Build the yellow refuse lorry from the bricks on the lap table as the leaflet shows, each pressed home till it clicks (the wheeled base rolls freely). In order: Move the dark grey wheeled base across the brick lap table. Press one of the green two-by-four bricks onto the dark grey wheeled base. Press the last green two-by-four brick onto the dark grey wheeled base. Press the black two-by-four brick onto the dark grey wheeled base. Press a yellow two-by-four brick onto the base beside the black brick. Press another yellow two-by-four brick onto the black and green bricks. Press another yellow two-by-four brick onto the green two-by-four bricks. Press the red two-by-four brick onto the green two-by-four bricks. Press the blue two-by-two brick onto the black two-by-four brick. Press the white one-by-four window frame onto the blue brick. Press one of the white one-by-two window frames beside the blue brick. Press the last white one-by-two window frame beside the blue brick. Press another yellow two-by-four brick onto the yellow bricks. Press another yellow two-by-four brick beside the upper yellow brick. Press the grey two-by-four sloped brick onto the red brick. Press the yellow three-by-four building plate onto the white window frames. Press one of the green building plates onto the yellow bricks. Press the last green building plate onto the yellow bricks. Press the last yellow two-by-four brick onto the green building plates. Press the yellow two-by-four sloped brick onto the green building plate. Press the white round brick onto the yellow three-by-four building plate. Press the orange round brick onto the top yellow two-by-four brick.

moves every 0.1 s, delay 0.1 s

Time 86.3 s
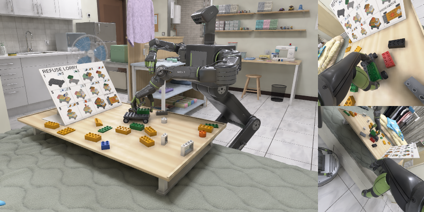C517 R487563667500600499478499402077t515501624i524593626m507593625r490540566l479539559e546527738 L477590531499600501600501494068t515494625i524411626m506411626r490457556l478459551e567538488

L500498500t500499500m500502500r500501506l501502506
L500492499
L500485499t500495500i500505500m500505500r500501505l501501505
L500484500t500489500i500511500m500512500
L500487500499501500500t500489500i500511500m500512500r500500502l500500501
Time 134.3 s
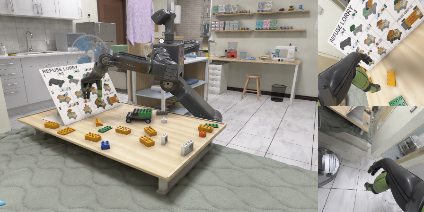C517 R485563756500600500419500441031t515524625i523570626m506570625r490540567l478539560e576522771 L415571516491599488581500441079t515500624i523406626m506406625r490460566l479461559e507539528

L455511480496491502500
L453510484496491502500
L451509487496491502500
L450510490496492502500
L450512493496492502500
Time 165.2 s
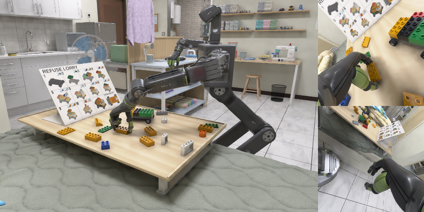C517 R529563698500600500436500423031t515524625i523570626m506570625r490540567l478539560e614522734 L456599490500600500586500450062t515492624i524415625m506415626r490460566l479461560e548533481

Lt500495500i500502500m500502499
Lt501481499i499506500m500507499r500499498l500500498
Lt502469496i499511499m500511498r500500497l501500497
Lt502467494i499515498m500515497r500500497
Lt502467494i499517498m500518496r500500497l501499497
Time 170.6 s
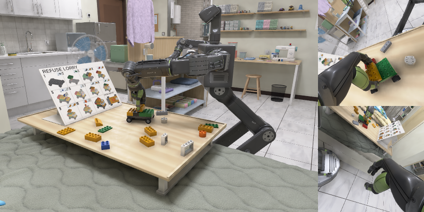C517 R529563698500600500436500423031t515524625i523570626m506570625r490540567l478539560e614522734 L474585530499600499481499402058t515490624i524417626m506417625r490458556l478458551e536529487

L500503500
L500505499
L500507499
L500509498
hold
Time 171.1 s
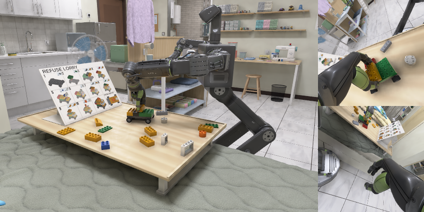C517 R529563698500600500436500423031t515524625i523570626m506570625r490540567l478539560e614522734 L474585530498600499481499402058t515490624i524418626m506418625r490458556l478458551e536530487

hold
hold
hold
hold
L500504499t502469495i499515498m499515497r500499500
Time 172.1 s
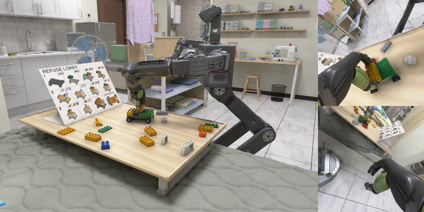C517 R529563698500600500436500423031t515524625i523570626m506570625r490540567l478539560e614522734 L473585530499600499481499402058t515490624i524417625m506417625r490457556l478458551e536530487

Lt502476497
hold
Li499511499
Lt501476497m500512498
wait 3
L500498499
L500498499500501500500
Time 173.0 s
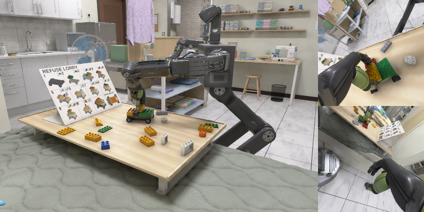C517 R529563698500600500436500423031t515524625i523570626m506570625r490540567l478539560e614522734 L473585530499600499481499402058t515491624i524417625m506417626r490457556l478458551e536530487

hold
L500501500
Le498496501
L500502500
L500503500
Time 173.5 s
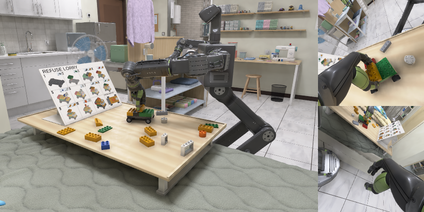C517 R529563698500600500436500423031t515524625i523570626m506570625r490540567l478539560e614522734 L473585530499600499480499402058t515491624i524417625m506417626r490457556l478458551e536529487

L500504500500500499500
L500506499
L500508498
L500509498
hold
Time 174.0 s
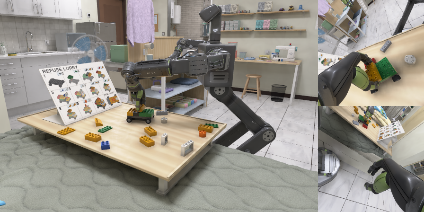C517 R529563698500600500436500423031t515524625i523570626m506570625r490540567l478539560e614521734 L473585530499600500480499402058t515491624i524417625m506418625r490457556l478458551e535529487

hold
hold
hold
hold
L500504499500500500500
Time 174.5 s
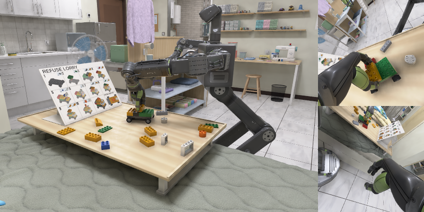C517 R529563698500600500436500423031t515524625i523570626m506570625r490540567l478539560e614521734 L473585530499600500480499402058t515491624i524418625m506418625r490457556l478458551e535529487

L500500499
L499499499
L499498499
hold
hold
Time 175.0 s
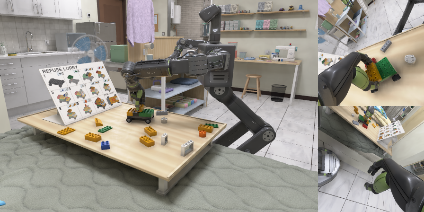C517 R529563698500600500436500423031t515524625i523570626m506570625r490540567l478539560e614522734 L473585529499600500480499402058t515491624i524417625m506417626r490457556l478458551e536529487

hold
hold
L500499500
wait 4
L501500501500499501500
L502500501500499502500
hold
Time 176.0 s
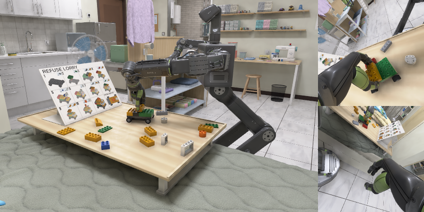C517 R529563698500600500436500423031t515524625i523570626m506570625r490540567l478539560e614521734 L473585530498600500481499402058t515491624i524417625m506417626r490457556l478458551e536529487

L501500500
L500501500
L500502500
L500503500
L500504500
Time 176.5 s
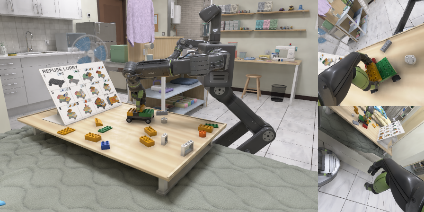C517 R529563698500600500436500423031t515524625i523570626m506570625r490540567l478539560e614521734 L474585530497600500481499402058t515491624i524417625m506418626r490457556l478458551e537529486

L500506499
L500508499
L500508499
hold
hold
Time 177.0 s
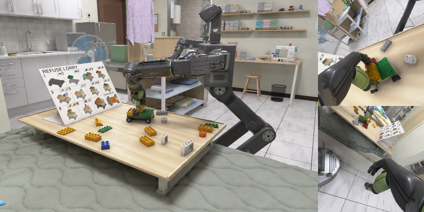C517 R529563698500600500436500423031t515524625i523570626m506570625r490540567l478539560e614521734 L474586530496600500481499402058t515491624i524418625m506418625r490457556l478458551e537529486

hold
hold
L500504499t501488499i500505500m500506499
L500501499500500500500t500499500i500501500m500501500
L500500499t500502500i500498500m500498500
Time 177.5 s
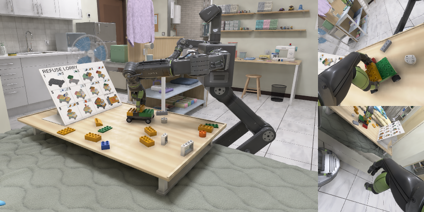C517 R529563698500600500436500423031t515524625i523570626m506570625r490540567l478539560e614521734 L474585530497600500481499402059t515491624i524417625m506417625r490457556l478458551e537529486

Lt500504500i500496500m500496500
Lt500506500i500493500m500493500r500501502l500501501
L499499500t500504500m500494500r500500504l500502504
L499492500t500501500i500497500m500497500r500501504l500501503
L500484500t500492500i500507500m500507500r500502508l501501507
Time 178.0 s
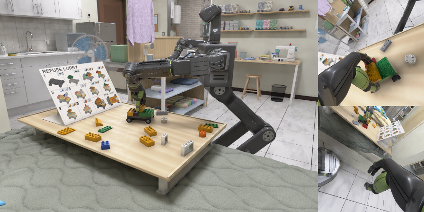C517 R529563698500600500436500423031t515524625i523570626m506570625r490540567l478539560e614521734 L473585529496600500481499402073t515497624i524410625m506410625r490458559l478460554e537529486

L500483500t500487500i500512500m500512500l501501505
L500487500501500499500t500487500i500512500m500512500
L500493499501499498500t500489500i500512500m500512500
Lt500490500i500510500m500507500
L500499500501500499500t500492500i500505500m500506500
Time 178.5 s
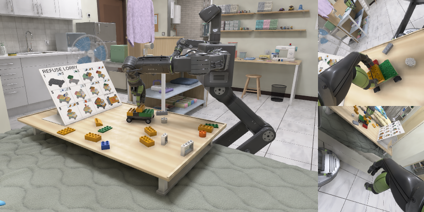C517 R529563698500600500436500423031t515524625i523570626m506570625r490540567l478539560e614521734 L474579529498600501482500402041t515481624i524426626m506426626r490460566l479461559e537528486

Lt500498500i500503500m500504500
Lt500501500m500501500
Lt500494499i499505499m500504499r500500499l500500499
Lt500498500i500501500m500501500r500501500l500500501
Lt500494499i500503499m500504499r500500499l500500499
Lt500502500i500498500m500499500r500500501l500500501
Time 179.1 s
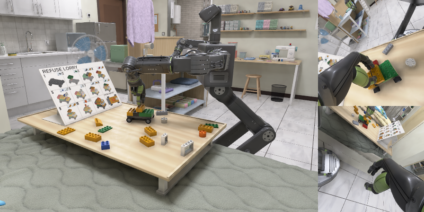C517 R529563698500600500436500423031t515524625i523570626m506570625r490540567l478539560e614521734 L474579529498600501481501402026t515474624i523433625m506432625r490460566l479461559e537528486

hold
hold
L500500500
L500503500
L500506500
L499506500
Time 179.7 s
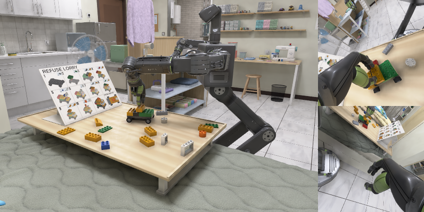C517 R529563698500600500436500423031t515524625i523570626m506570625r490540567l478539560e614521734 L474579529498600501481501402029t515475624i523431625m506431625r490460567l478461560e537528486

L499506499
L500507499
L500510498t501494499i500502500m500503499r500500498l501500498
L500513497t501488498i500504500m500505499r500500497l501500497
L500515496t502484496i499506499m500507498r500500497
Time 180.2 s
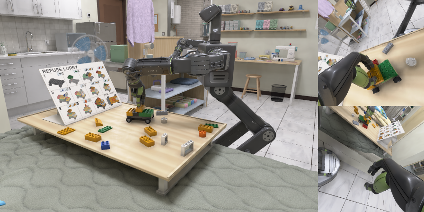C517 R529563698500600500436499423031t515524625i523570626m506570625r490540567l478539560e614521734 L473581530498600502482501402029t515476624i523432625m506432625r490460566l479461560e537529486

L500515497t502487497r500500497l501500497
L500516495498500499500t499509502i501497501m500495501r500500502l500500502e500499501
L500516493i501496502m500493502r500500502l500500502e500500500
L500517493t499514504i502495503l500500503e500503500
Lt498514504i501495503m500495502r500500501l500500501
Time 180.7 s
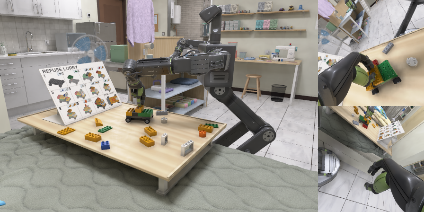C517 R529563699500600499436499423031t515524625i523570626m506570625r490540567l478539560e614522734 L473582530498600503481502402016t516465622i523434624m506435624r490460565l479461558e537529487

Lt499506501i501495503
L498501498500500500500i501494503m500495502
Lt500505500
Lt500505501m500498501
Lt501505501i500500499m500501500
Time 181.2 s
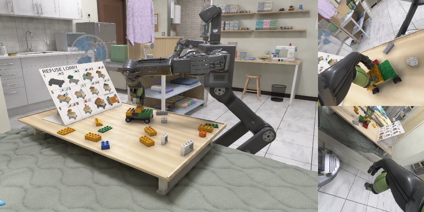C517 R529563698500600500436500423031t515524625i523570626m506570625r490540567l478539560e614522734 L473581530498600505482504402030t514474624i524429627m506429626r490460566l479461559e537529487

Lm500502499
Li500501499m500502499
Li500502500
L500504499
L501512497499500499500i500501500
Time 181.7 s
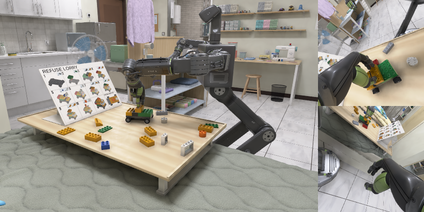C517 R529563698500600500436500423031t515524625i523570626m506570625r490540567l478539560e614522734 L473581530497600504481503402030t515475624i524430626m506431625r490460566l479461559e537529487

L503521495497501498500
L503522495
L501522494
L500522494498500498500
Lt502501501
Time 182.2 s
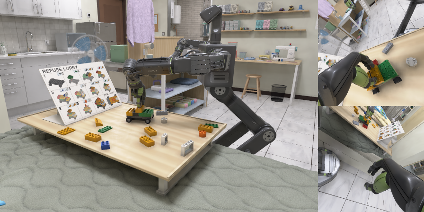C517 R530563699500600499436499423031t515524625i523570626m506570625r490540567l478539560e614522734 L474581530497600502481502402031t514477624i524432625m506431625r490460566l479461559e536529487

hold
hold
L501516496t502503501i500496501m500498501
L501511498499500499500
L500507499i500495501
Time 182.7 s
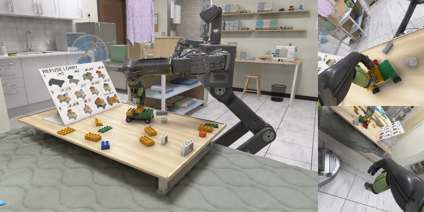C517 R529563698500600500436499423031t515524625i523570626m506570625r490540567l478539560e614522735 L473581530498600501481501402030t514476625i524432625m506431625r490460566l479461559e536529487

L501504500t503504500m500497500
L501500500500500500500i500495501m500497500
L501495498i500494501m500497500
L502486492500497500500t500501500m500499500
L505480484500493500500t499505500i500494500m500494500
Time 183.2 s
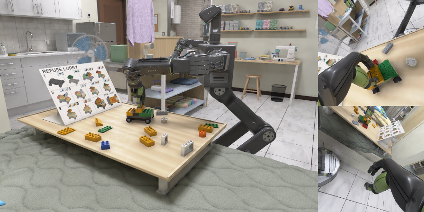C517 R529563698500600500436500423031t515524625i523570626m506570625r490540567l478539560e614522734 L474581530498600501481501402038t517480625i524427626m506428625r490460566l479461559e537529486

L509483472500487500500t498516500i500485499m500483500e522493489
L512488462499483499500t499520500i500481499m500479500
L514494458499481499500
L514500458500481499500i500494500
L513506458500481499500
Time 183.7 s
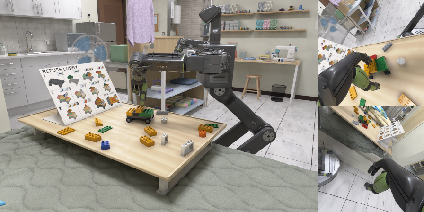C517 R529563698500600500436500423031t515524625i523570626m506570625r490540567l478539560e614522734 L479573513499600500506500400077t515499625i524407625m506407625r490460566l479461559e550527480

L513512458499482499500
L512519460499483499500
L511524465499484499500
L508523476500489499500
L504519487500494500500
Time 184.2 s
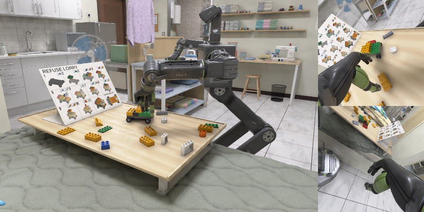C517 R529563698500600500436500423031t515524625i523570626m506570625r490540567l478539560e614522734 L485581491501600500540500408081t515501625i524406625m506406625r490460566l479461559e565531477

L501511495
L500503499
hold
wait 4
L499500501
hold
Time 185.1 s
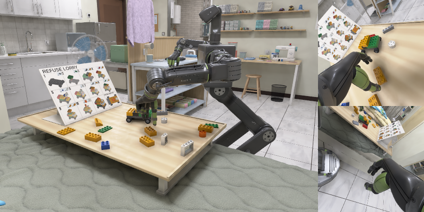C517 R529563698500600500436500423031t515524625i523570626m506570625r490540567l478539560e614522734 L487587488500600500544500410081t515501625i524406625m506406625r490460566l479461559e566532476

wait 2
L499507500
L500515499
L500521498
L500522499
L500518500
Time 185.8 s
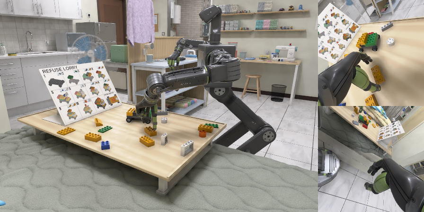C517 R529563698500600500436500423031t515524625i523570626m506570625r490540567l478539560e614522734 L487593487501600500544500410081t515501625i524406625m506406625r490460566l479461559e566532476

L500512500
L499506500
L499501500
hold
Lt500496500i500505500m500505500
